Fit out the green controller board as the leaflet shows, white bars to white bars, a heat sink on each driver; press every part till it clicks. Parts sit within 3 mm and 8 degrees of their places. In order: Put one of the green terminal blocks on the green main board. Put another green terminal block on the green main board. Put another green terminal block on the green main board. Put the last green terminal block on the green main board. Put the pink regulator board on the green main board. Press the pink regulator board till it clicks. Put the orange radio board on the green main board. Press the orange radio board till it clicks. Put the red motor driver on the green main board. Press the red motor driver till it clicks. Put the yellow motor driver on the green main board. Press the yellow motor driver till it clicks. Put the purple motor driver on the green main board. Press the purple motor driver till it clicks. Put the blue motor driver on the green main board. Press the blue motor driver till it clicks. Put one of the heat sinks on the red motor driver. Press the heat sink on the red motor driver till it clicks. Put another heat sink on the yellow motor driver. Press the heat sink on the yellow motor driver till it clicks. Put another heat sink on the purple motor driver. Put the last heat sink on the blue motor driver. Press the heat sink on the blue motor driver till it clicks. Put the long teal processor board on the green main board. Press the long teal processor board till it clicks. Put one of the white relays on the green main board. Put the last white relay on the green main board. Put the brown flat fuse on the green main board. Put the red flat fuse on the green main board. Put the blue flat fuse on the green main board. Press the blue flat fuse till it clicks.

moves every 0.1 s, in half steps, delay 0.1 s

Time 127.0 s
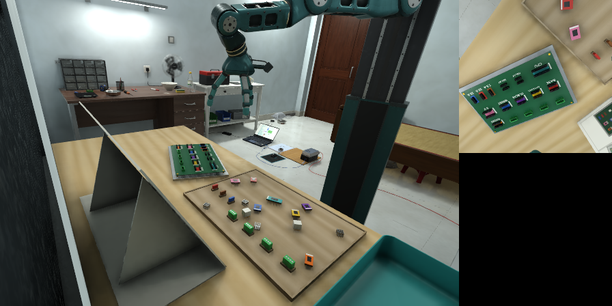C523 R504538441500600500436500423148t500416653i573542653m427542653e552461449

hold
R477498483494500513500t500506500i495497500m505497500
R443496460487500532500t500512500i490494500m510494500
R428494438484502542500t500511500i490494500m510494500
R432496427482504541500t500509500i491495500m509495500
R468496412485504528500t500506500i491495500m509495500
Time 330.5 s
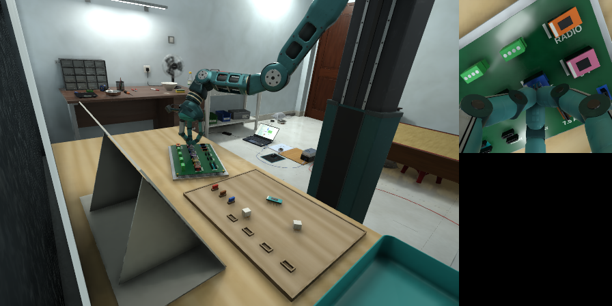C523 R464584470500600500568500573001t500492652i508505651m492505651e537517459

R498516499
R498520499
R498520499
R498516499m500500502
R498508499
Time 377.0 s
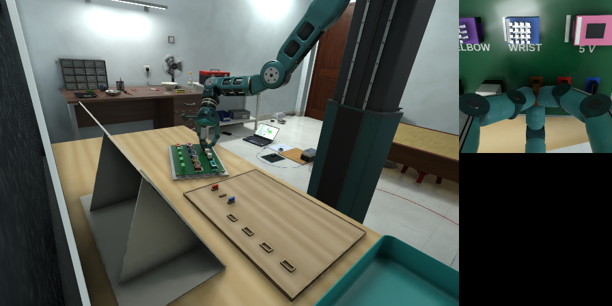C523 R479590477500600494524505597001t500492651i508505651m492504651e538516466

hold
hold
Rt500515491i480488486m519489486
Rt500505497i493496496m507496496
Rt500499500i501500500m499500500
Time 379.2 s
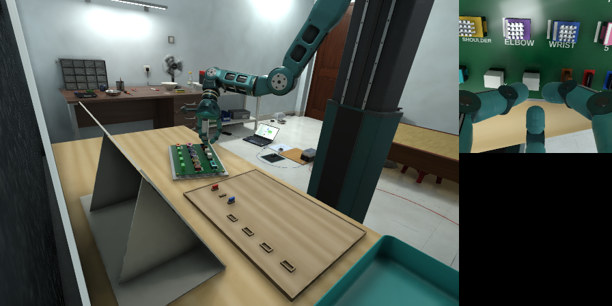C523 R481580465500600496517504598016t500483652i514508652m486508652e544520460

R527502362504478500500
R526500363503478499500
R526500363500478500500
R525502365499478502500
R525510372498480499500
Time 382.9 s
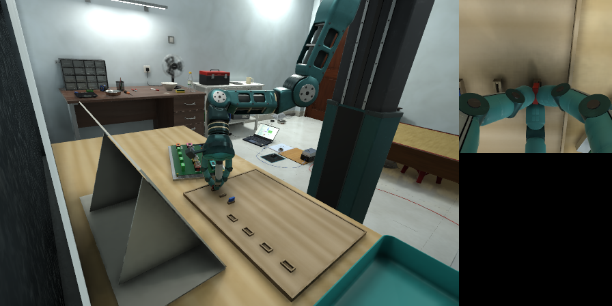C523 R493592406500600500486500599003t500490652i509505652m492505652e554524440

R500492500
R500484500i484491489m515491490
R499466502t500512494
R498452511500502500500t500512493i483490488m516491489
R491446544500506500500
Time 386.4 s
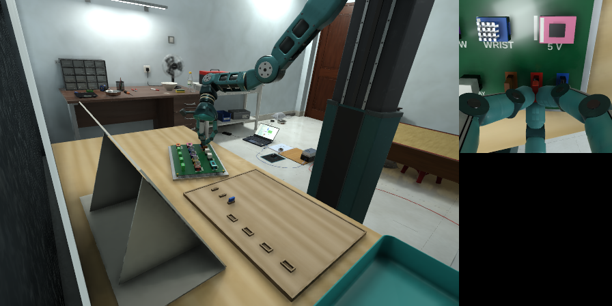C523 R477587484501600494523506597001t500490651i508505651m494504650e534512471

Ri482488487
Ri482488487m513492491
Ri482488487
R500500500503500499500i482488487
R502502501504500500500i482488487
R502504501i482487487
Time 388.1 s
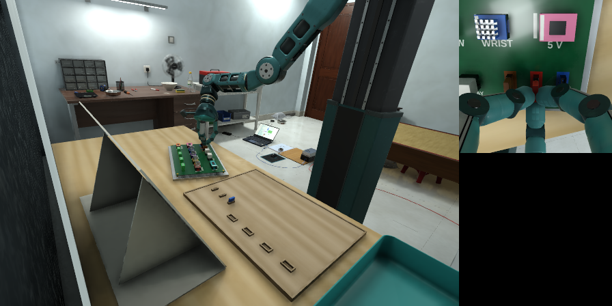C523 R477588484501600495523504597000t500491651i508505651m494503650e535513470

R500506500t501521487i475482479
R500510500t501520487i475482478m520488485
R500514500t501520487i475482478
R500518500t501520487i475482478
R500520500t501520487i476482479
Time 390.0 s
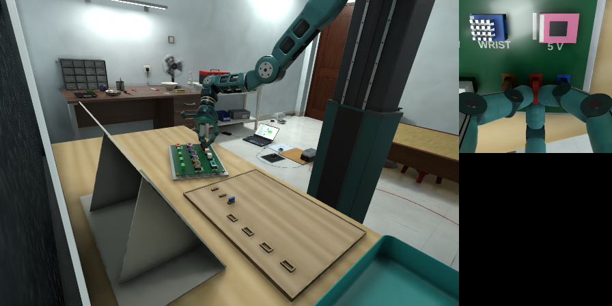C523 R477590484501600495523504597004t500489651i510506651m492504651e534512471

Rt500497500i502501500m498501500
Ri502501500m498501500
Rt500499500
Rt500501500
Rt500500501i501501501m497502501
Rt500498501i502501501
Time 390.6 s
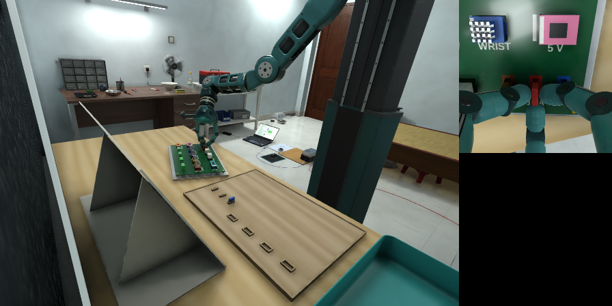C523 R477590484501600496523504597009t500486651i512507651m490506650e534512471

Rt500497501i502501501m496502502
Ri502501501
hold
hold
R502500501
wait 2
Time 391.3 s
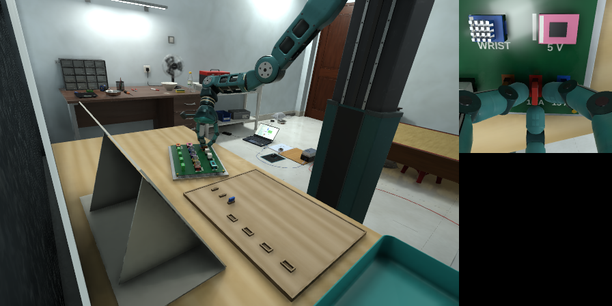C523 R477590484501600495523504597016t500484652i514508652m486508652e534512471

hold
R500478500
R503456492
R512450462502496501500
R523460425502490501500
R532476392503488499500
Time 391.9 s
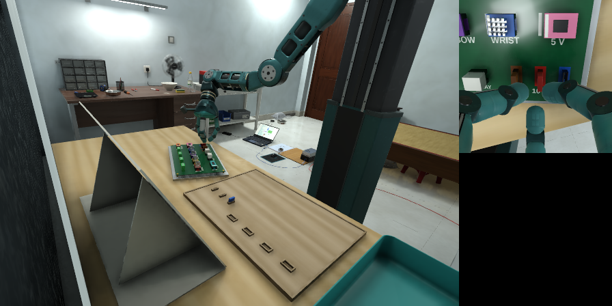C523 R478583481500600496522504597016t500484652i514508652m486508652e538515467

R536492374504486500500
R540500367504484500500
R540500367502484501500
R539500369500486500500
R538500371500486500500
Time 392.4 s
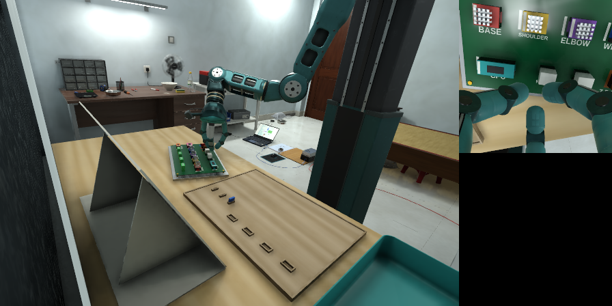C523 R488580449500600500509500600016t500483652i514508652m486508652e553524451

R538500371500484500500
R539502369499484502500
R539502369497486501500
R538502371498486499500
R534510377498486499500
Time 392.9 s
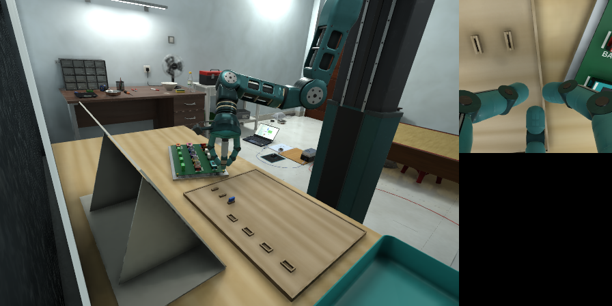C523 R498580415500600501495499600016t500483652i514508652m486508652e563526443

R530520391497488501500
R522534424497492501500
R513540456497494501500
R504528482
R500510496
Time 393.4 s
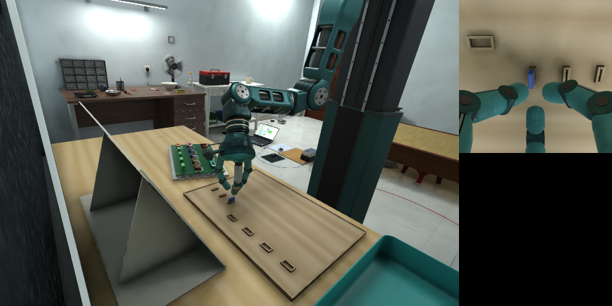C523 R506586391500600501486499599016t500483652i514508652m486508652e562526438

hold
hold
hold
hold
hold
R500506500
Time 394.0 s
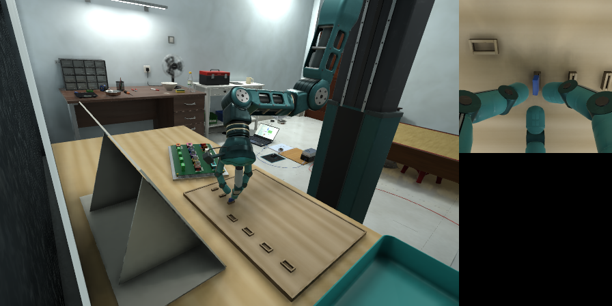C523 R506588390499600500486500599016t500483652i514508652m486508652e562526438

R498512499
R498516499
R500518500
R500516500
R500510500
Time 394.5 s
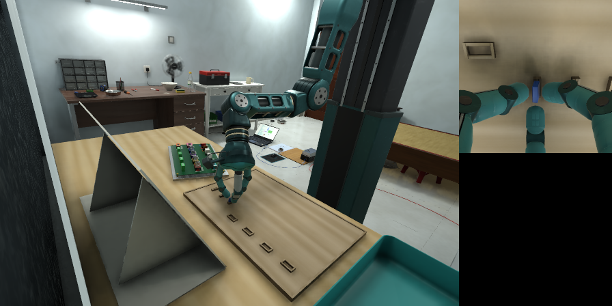C523 R506591390500600500486500599016t500483652i514508652m486508652e562526438

hold
R500502500
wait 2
Rt500502500i498499500m502499500
Rt500504500i496498500m504498500
hold
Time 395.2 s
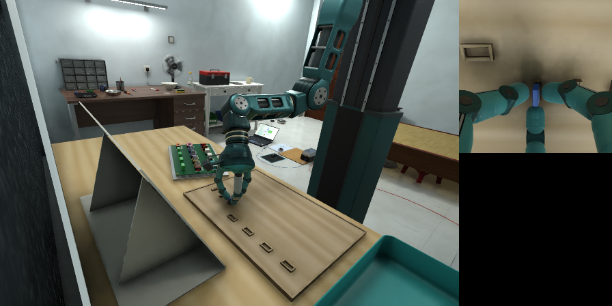C523 R506592390499600500486500599014t500485652i514508652m487508652e562526438

Rt500504500i496498500m504497500
Rt500504500i496498500m504497500
Rt500504501i495497500m501500500
Rt500502499i495497497m505497497
Rt500508495i488493492m513493492
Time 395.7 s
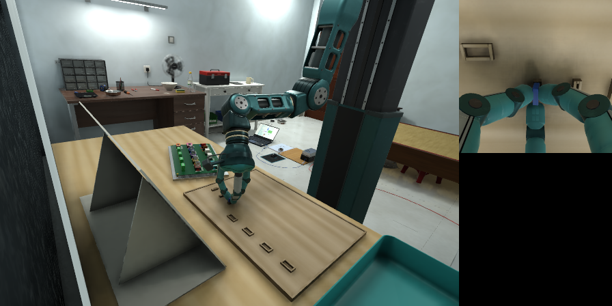C523 R506592390499600500486500599006t500489653i510506654m490506653e562526438

Rt500510493i486492490m516491490
Rm514492491
hold
hold
hold
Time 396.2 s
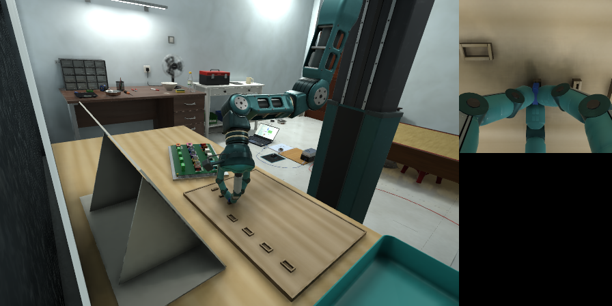C523 R506592390499600500486500599003t500490651i509505652m492505652e562526438

Rt500510495i486492491
R499498497m514492491
Ri485491490
Rt500511494m515491491
Ri484491489m516491490
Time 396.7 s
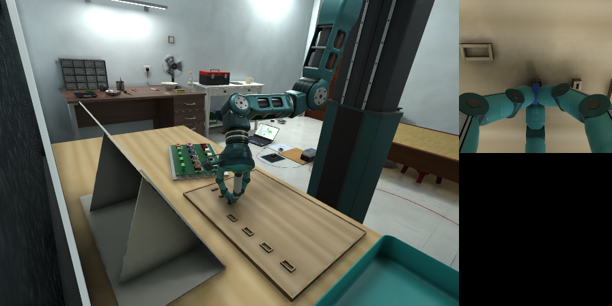C523 R506592390499600500486500599003t500490651i509505652m492505652e562526438

Rt500513493i483490488m517490489
R498498499t500514492i481489487m518489488
R498492499
R498484499
R499466502i482489487
R498452511501502498500
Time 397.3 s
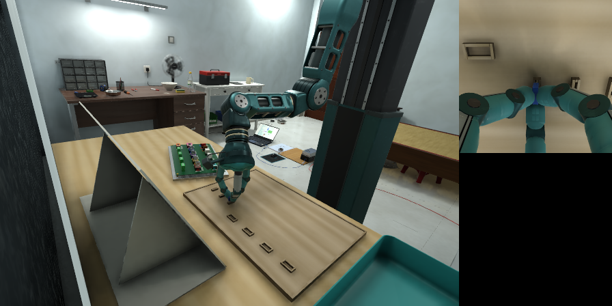C523 R505591390499600500486500599002t500490651i508505652m492505652e562526438

R488448542501504498500
R477452578499508497500
R469470606498512499500
R464488619500514500500
R462498625503514499500
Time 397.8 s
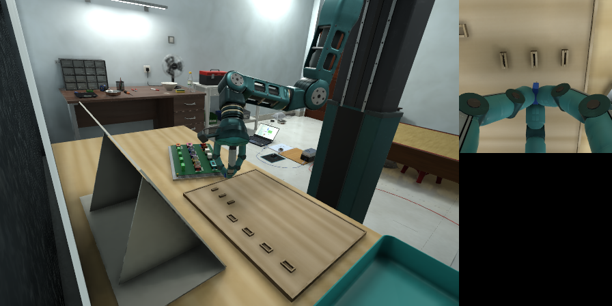C523 R501579404500600499491501600002t500490651i508505652m492505652e563526441

R461500624503514499500
R461502624503512499500
R462502625503512499500
R462502625503514499500
R461502627502514501500
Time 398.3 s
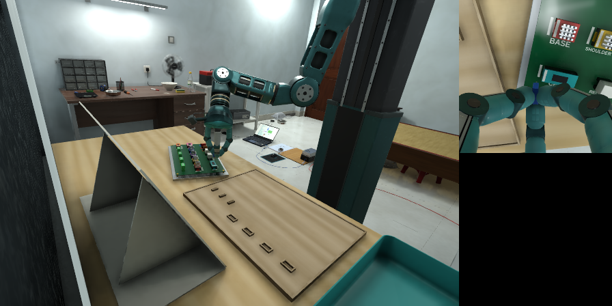C523 R491578437500600499503501600002t500490651i508505652m492505652e557525447

R459502626502514501500
R461500624503514499500
R461500624503514499500
R463502623500512500500
R466510611500512500500
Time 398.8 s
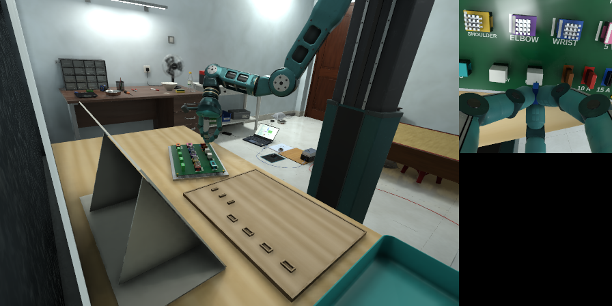C523 R481579470500600499516501599002t500490651i508505652m492505652e543519460

R472518591502510501500
R485530554503506499500
R495536520
R499526502
hold
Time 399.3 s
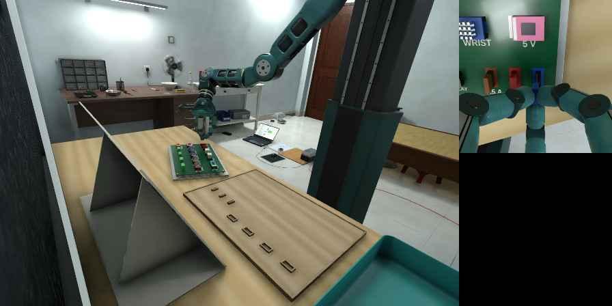C523 R475585490501600499523501597002t500490651i508505652m492505652e532510473

hold
hold
hold
hold
R500504504494500499500
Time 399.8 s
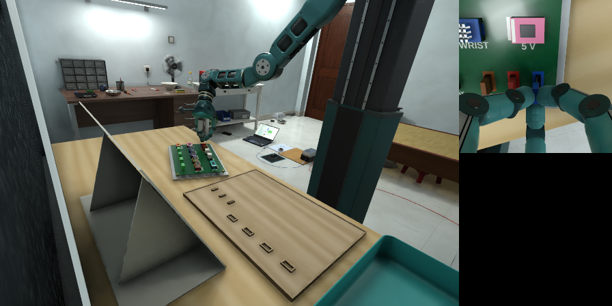C523 R475586490500600500523500597002t500490651i508505652m492505652e532510473

R500508507489500498500
R500506507491500499500
R502506501
R500506500
R501506498
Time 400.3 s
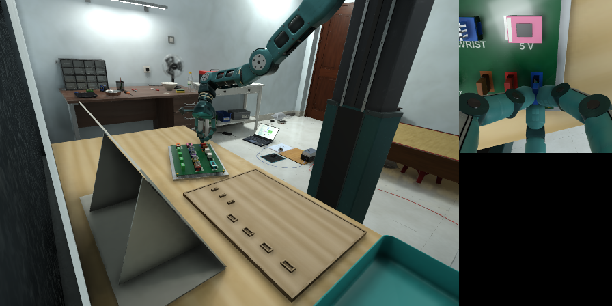C523 R475588491501600494523505597002t500490651i508505652m492505652e529506476

Ri482488487m517490489
hold
R500502500
hold
R500500500i482488487
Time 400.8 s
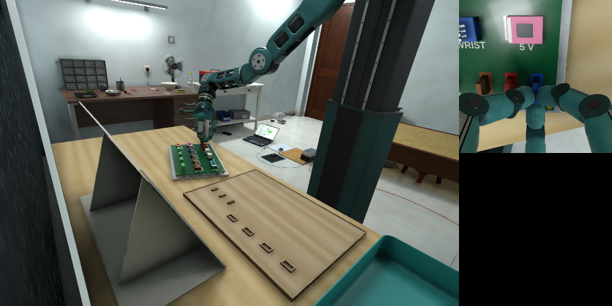C523 R475588490501600494523505597002t500490651i508505652m492505652e529506477

R500494500i482488487
R500488500i482488487
Ri482488487
Ri482488487
R501500498i482488487
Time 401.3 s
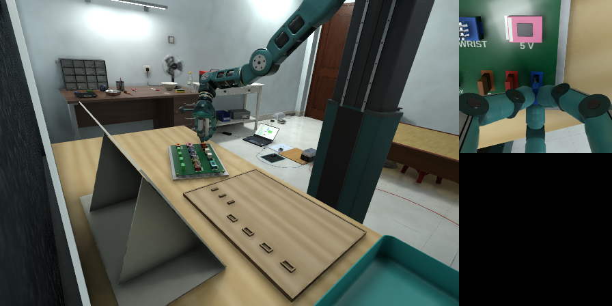C523 R475587491501600494523505597002t500490651i508505652m492505652e529507476

Ri482488487
Ri482488487
Ri482488487
R500502500i482488487
R502504501501498498500i482488487
R502506501i482488487
R500506500i482488487
R500506500i482488487
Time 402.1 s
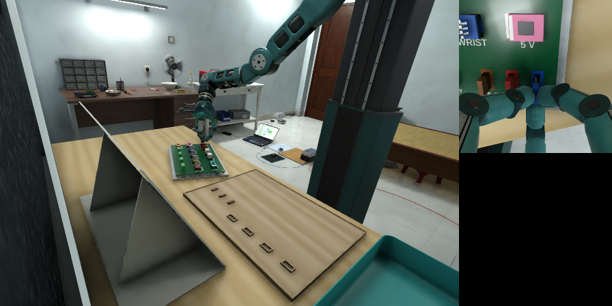C523 R475587491502600495522505597002t500490651i508505652m492505652e529506476

R500506500i482488487
Ri482488487
Ri482488487
Ri482488487
Ri482488487
